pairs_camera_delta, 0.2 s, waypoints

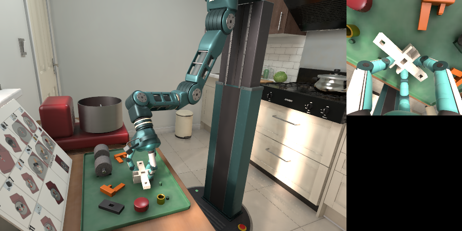R -97 193 715, -4 95 31, -53 -29 80, 32, tips 0 -33 152, 26 15 151, -9 5 150. Base. Camera 445, 4 -95 -31

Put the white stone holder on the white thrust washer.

position x=+1 y=-17 z=-6 rotation rx=-0.1 ry=+0.0 rz=+0.1 grip=-15 thumb thumb_x=+0 thumb_y=+15 thumb_z=-5 index index_x=-11 index_y=-7 index_z=-5 middle middle_x=+10 middle_y=-7 middle_z=-6 | base forward=+0 left=+0 turn_left=+0.0
